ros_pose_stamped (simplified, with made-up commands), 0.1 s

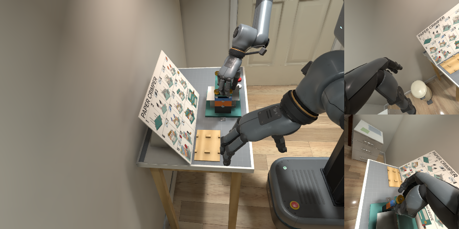R 494 -41 942, 1 2 -100, 62 78 2, 33, tips 17 22 124, 26 72 125, 6 72 125, -13 40 67. L 479 427 1158, 0 0 -100, -100 -1 0, 96, tips 17 13 122, 29 -106 123, 6 -107 125, -18 -107 121. Base. Camera 564 774 1609, 17 -70 -69, -99 -10 -14
right_pose: {position: {x: 0.4945, y: -0.0414, z: 0.9417}, orientation: {x: 0.330, y: 0.944, z: 0.009, w: 0.002}}
right_gripper: {position: 0.0331}
right_thumb: {thumb_x: 0.0169, thumb_y: 0.0220, thumb_z: 0.1236}
right_index: {index_x: 0.0258, index_y: 0.0716, index_z: 0.1246}
right_middle: {middle_x: 0.0056, middle_y: 0.0716, middle_z: 0.1248}
right_ring: {ring_x: -0.0131, ring_y: 0.0401, ring_z: 0.0666}
left_pose: {position: {x: 0.4789, y: 0.4273, z: 1.1581}, orientation: {x: 0.711, y: -0.703, z: 0.001, w: 0.002}}
left_gripper: {position: 0.0960}
left_thumb: {thumb_x: 0.0169, thumb_y: 0.0127, thumb_z: 0.1220}
left_index: {index_x: 0.0291, index_y: -0.1060, index_z: 0.1235}
left_middle: {middle_x: 0.0056, middle_y: -0.1069, middle_z: 0.1246}
left_ring: {ring_x: -0.0180, ring_y: -0.1070, ring_z: 0.1210}
base: {forward: 0.0000, left: 0.0000, turn_left: 0.000}

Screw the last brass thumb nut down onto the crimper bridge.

right_pose: {position: {x: 0.4943, y: -0.0413, z: 0.9417}, orientation: {x: 0.331, y: 0.944, z: 0.010, w: 0.001}}
right_gripper: {position: 0.0272}
right_thumb: {thumb_x: 0.0169, thumb_y: 0.0260, thumb_z: 0.1236}
right_index: {index_x: 0.0258, index_y: 0.0676, index_z: 0.1246}
right_middle: {middle_x: 0.0056, middle_y: 0.0671, middle_z: 0.1248}
right_ring: {ring_x: -0.0132, ring_y: 0.0402, ring_z: 0.0664}
left_pose: {position: {x: 0.4787, y: 0.4272, z: 1.1583}, orientation: {x: 0.711, y: -0.703, z: 0.001, w: 0.002}}
